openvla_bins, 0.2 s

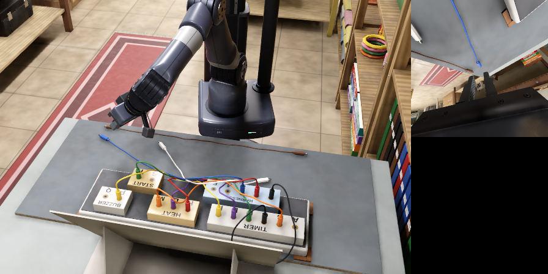R -245 -39 1279, -51 36 78, -64 45 -63, 22. Base. Camera 1022, 1 -77 -64

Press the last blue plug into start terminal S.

118 143 149 144 118 126 50 128 128 128
